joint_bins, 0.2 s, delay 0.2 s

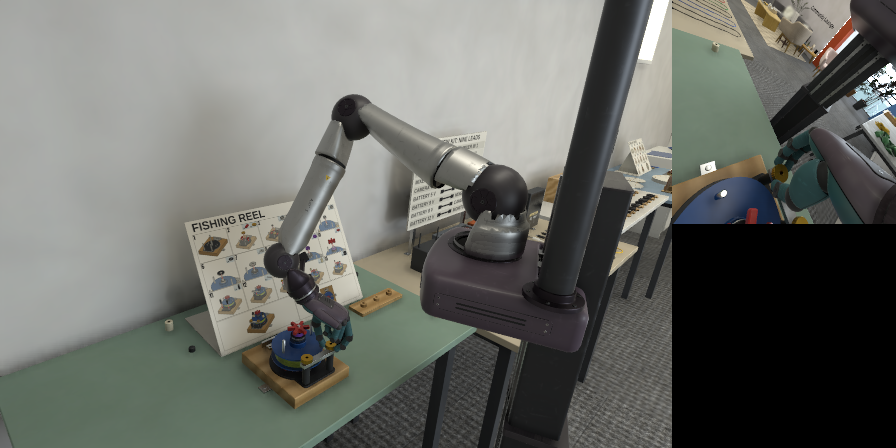R joints 15 73 35 100 137 -64 30, 352 49 108, -1 -1 -100, -95 -30 1, 18, tips 15 29 124, 24 62 126, 6 62 126, -10 43 56, -22 42 51. Torso joints 938. Base. Camera 17 857 732, 36 -86 -35, -91 -41 6

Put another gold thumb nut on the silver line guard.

108 124 124 142 89 124 100 73 128 124 128 128 132 128 128 131 128 128 128 128 128 128 128 128 128 128 128
